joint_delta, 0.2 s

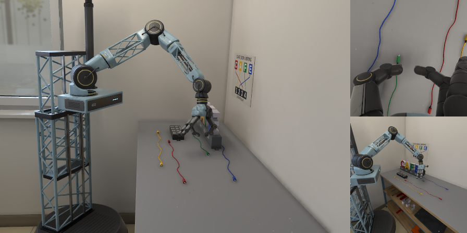R joints -50 55 -47 100 34 37 130, 757 139 109, 16 -25 -95, -74 -67 5, 26, tips 0 -26 158, 30 123 159, 0 23 160, -30 123 159. Torso joints 631. Base. Camera 1334 -1477 630, -41 88 -24, 90 43 4

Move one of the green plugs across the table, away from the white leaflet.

R517524518455514522513501t500500500i500502498m500500500r500502498 B500500500
